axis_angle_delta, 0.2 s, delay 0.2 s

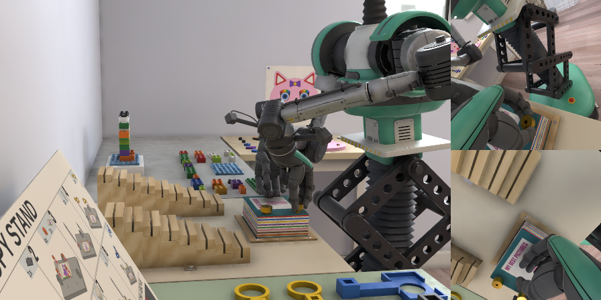R 365 156 94, 14 93 -35, 0 -35 -94, 14, tips 15 32 124, 21 61 125, 4 62 126, -13 62 121, -28 64 110. L 316 255 76, 0 -1 -100, 66 75 -1, 16, tips 14 -33 124, 24 -62 124, 6 -65 124, -10 -43 56, -22 -42 51. Base. Camera 664 1334 391, -17 -97 -17, -99 17 1

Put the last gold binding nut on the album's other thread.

right position: 0.0 0.0 -0.5; rotation: 1.00 0.07 0.02 0.5; gripper: 1.7; thumb: 0.0 0.1 0.0; index: 0.0 0.0 0.0; middle: 0.0 0.6 0.1; ring: 0.0 0.0 0.0
left position: 0.2 0.0 0.0; rotation: 0.02 0.00 -1.00 48.3; gripper: 0.1; thumb: 0.2 -1.7 -0.6; index: -0.2 0.7 -0.2; middle: 0.0 1.0 -0.4; ring: 0.0 0.0 0.0; little: 0.0 0.0 0.0
base: 0.0 0.0 0.0
